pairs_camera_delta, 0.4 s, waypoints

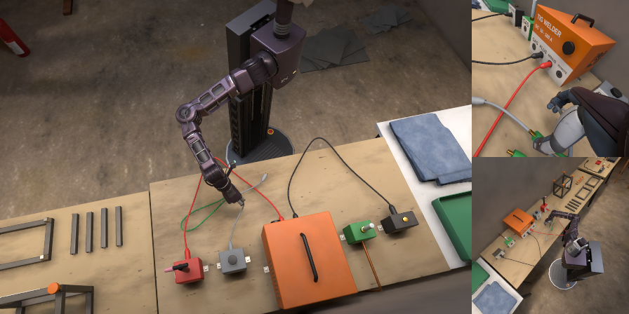R 5 159 1216, 11 15 98, 59 79 -19, 52, tips 12 9 105, 20 72 105, 5 75 105, -9 33 57, -18 33 50. Base. Camera 2123, -3 -44 -90

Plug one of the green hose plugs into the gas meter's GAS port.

position x=-1 y=-3 z=-5 rotation rx=+1.2 ry=-3.2 rz=+0.8 grip=-4 thumb thumb_x=+0 thumb_y=+1 thumb_z=+0 index index_x=+0 index_y=+0 index_z=+1 middle middle_x=+1 middle_y=-9 middle_z=+0 ring ring_x=+0 ring_y=+0 ring_z=-1 little little_x=+1 little_y=+0 little_z=-1 | base forward=+0 left=+0 turn_left=+0.0
